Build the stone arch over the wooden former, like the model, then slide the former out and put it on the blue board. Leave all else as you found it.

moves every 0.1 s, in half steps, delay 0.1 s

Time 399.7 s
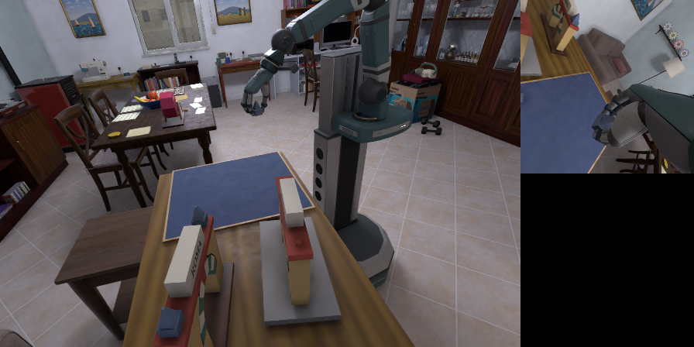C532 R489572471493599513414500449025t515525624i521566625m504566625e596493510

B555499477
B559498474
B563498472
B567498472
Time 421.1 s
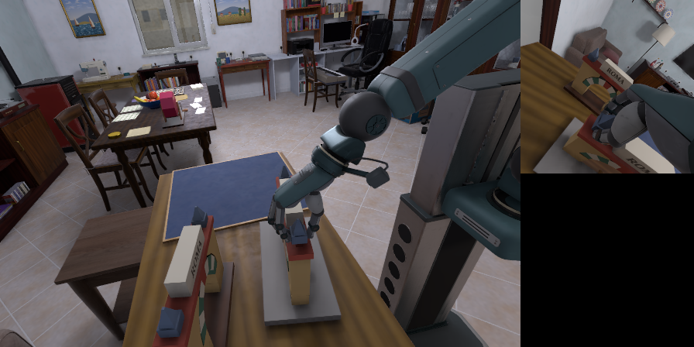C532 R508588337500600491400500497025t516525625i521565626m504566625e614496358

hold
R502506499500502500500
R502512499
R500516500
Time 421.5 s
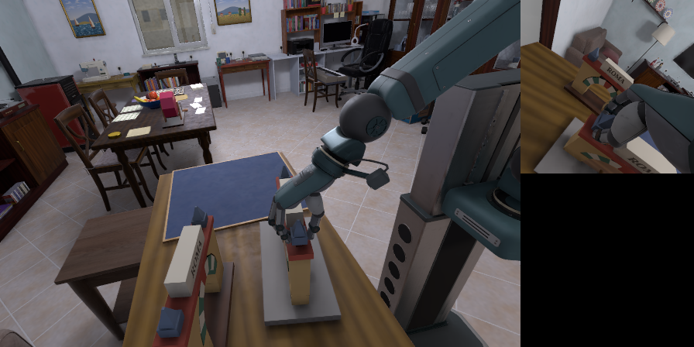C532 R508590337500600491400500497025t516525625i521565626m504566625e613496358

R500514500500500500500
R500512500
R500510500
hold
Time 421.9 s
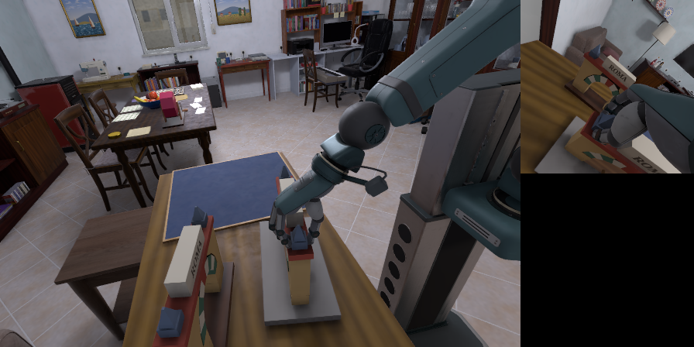C532 R508592337500600491400500497025t516525625i521565626m504566625e612497358

hold
Rt500510498i500493498m500498499
Rt500503500i500498500m500499500
Rt500499500i500501500m500501500
Rt500497500i500503500m500503500
Rt500495500i500505500m500505500
Rt500490500i500513500m500511500
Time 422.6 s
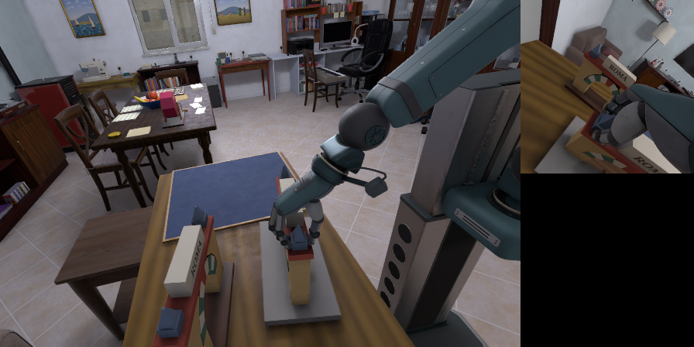C532 R508593337500600491400500497029t516523625i521567626m504567625e612497358

Rt499494500i500510500m500512500
Ri500506499m500511500
Rt499501500m500504500
Rm500499500
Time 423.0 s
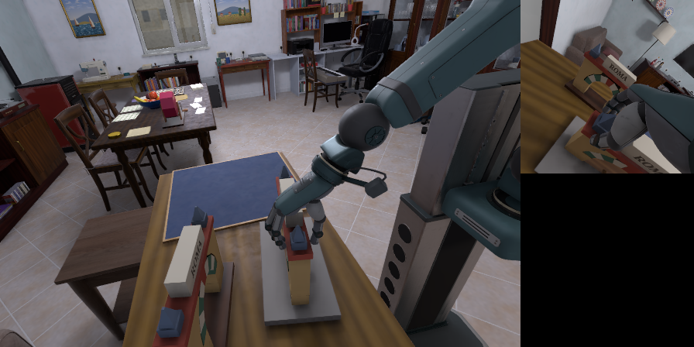C532 R508593337500600491400500497047t515516625i521577625m504580625e612497358

R500498500m500497500
R500484500
R502466499
R503450494500498500500
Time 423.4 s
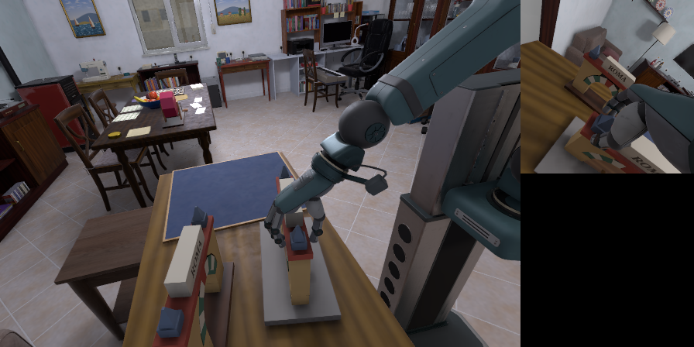C532 R508590337500600491400500497045t515517625i521577625m504577625e613497358

R506440486503494501500
R513444464505484504500
R523454441506474508500
R532470427510470511500
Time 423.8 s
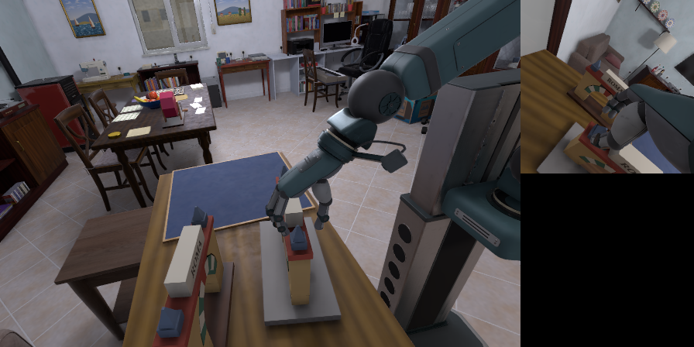C532 R510579332499600493401498489045t515517625i521577625m504577625e619495358

R534484423508468511500
R537492424508468511500
R539496423508468511500
R542496426508468511500
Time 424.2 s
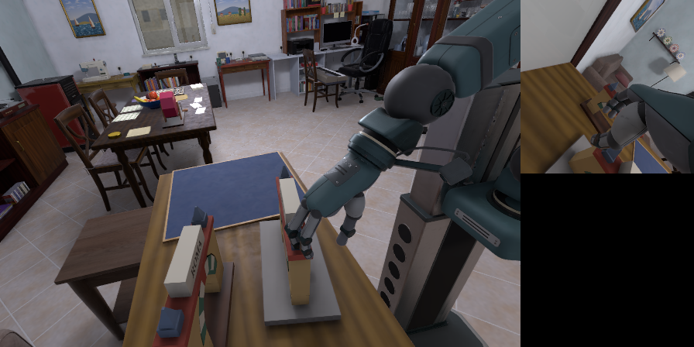C532 R517575316491600499407491465045t515517625i521577625m504577625e625494357

R545496427508468511500
R549496429508468511500
R550496431507468514500
R551496435507468514500
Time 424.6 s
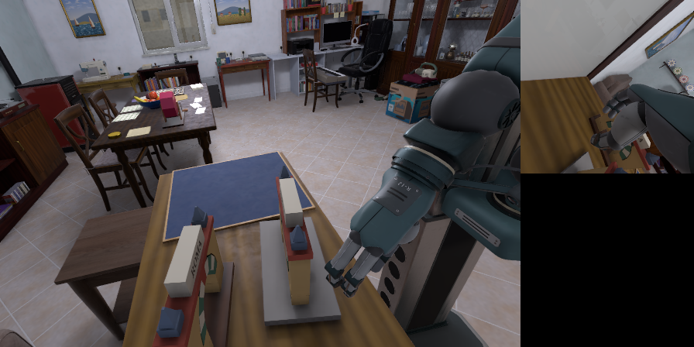C532 R526574302481598502419486443045t515517625i521577625m504577625e629493357

R554496435507468514500
R557496436507468514500
R559498440507468514500
R560496442506470515500
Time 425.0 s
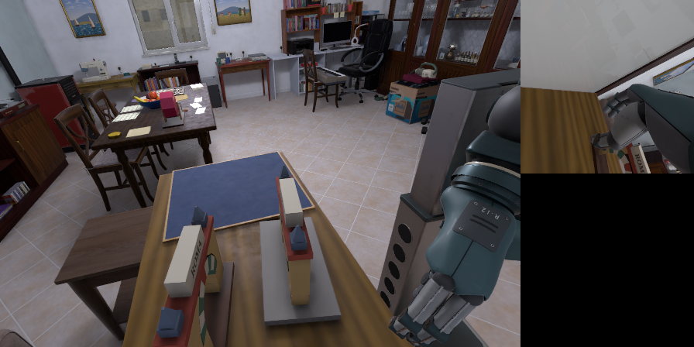C532 R537573289469595502437482424045t515517625i521577625m504577625e634493358

R562498445505470513500
R559496449505472513500
R557498454505472513500
R552498461503476514500
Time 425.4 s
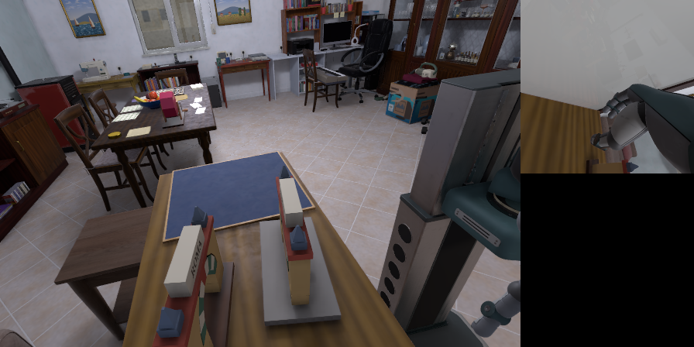C532 R549572278459591498458480412045t515517625i521577625m504577625e638492360

R548498466502478512500
R541498471502482508500
R535498477502484508500
R529498482501488506500
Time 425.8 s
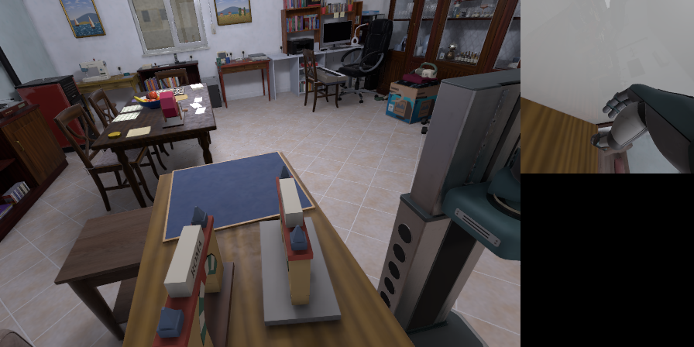C532 R558572271452587494474479406045t515517625i521577625m504577625e640492363

R524498485500490504500
R515500490
hold
hold
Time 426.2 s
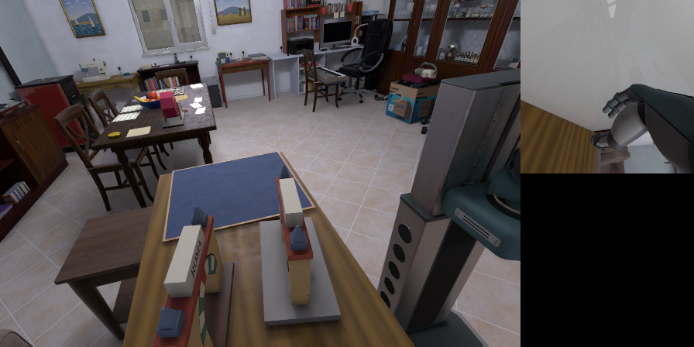C532 R562572269449586491480478404045t515517625i521577625m504577625e641492364

hold
B498500497
B492500491
R499500503 B483500481
B473501471
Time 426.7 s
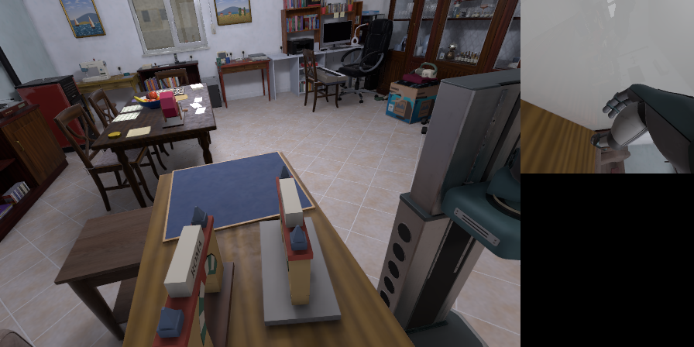C532 R561572270449586492479478405045t515517625i521577625m504577625e640492365

B464501461
R499498503 B457502453
B451502446
R498500501 B444503440
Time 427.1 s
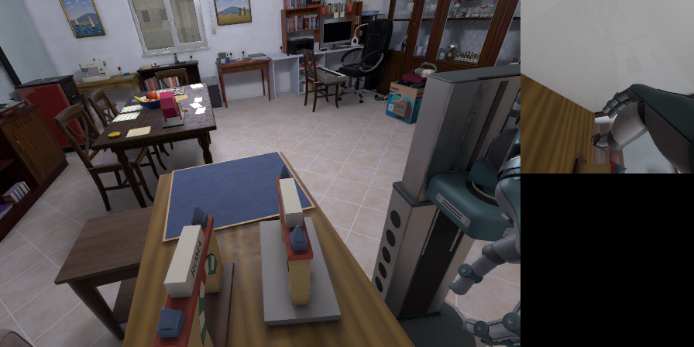C532 R548572294449586497469478408045t515517625i521577625m504577625e637492379

R500500503 B439504435
B435504430
B433505429
B431505426
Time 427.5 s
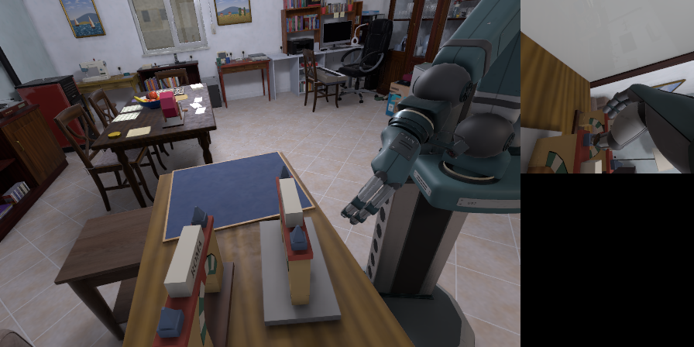C532 R531572340449586507451478416045t515517625i521577625m504577625e636492405

B431505427
B431505428
B434505430
B437504434
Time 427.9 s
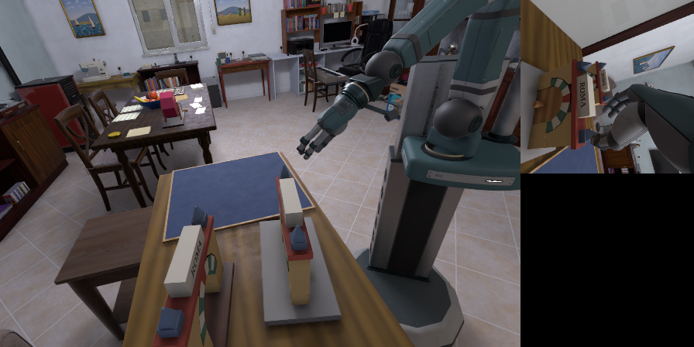C532 R523572395452586519433478429045t515517625i521577625m504577625e640492435

B442504439
B448503444
B454503452
B461502460
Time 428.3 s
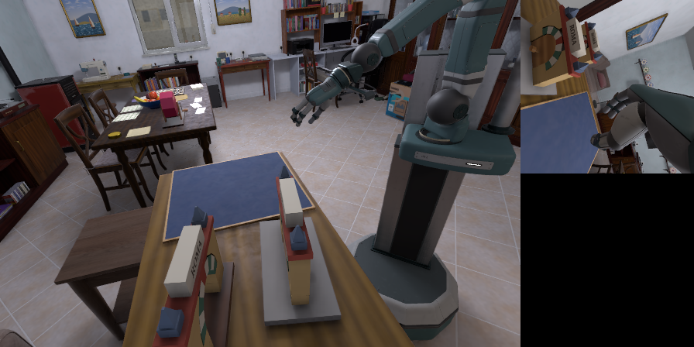C532 R528572446457586528420478444045t515517625i521577625m504577625e652492463

R500500500 B469502468
B478501478
B487501488
R499500496
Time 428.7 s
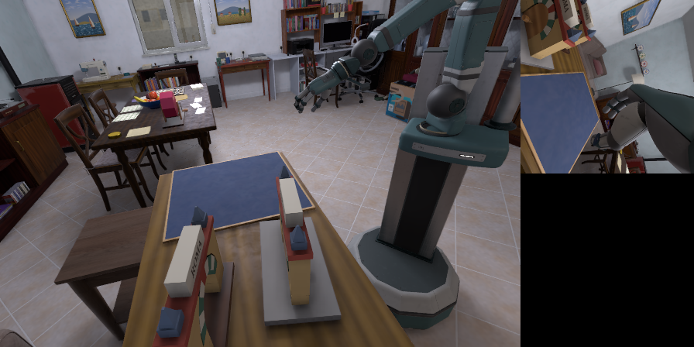C532 R533572467460586532415478451045t515517625i521577625m504577625e657492471

hold
hold
R500500502
hold
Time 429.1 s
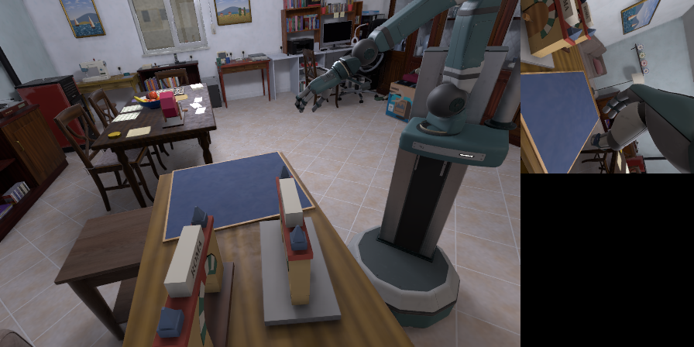C532 R534572467460586532415478452045t515517625i521577625m504577625e657492471

hold
hold
hold
B498500502
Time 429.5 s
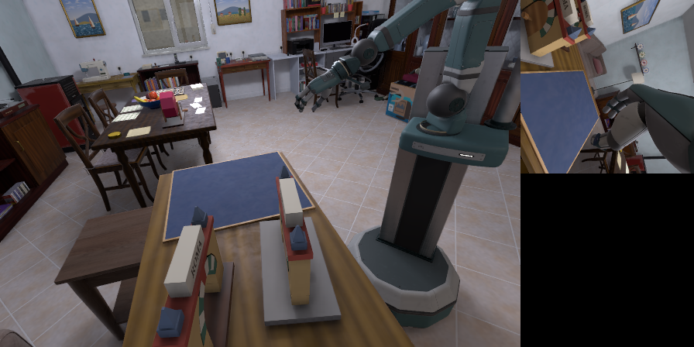C532 R534572468460586532415478452045t515517625i521577625m504577625e657492471

B489500509
B478500519
B474499527
B482499523
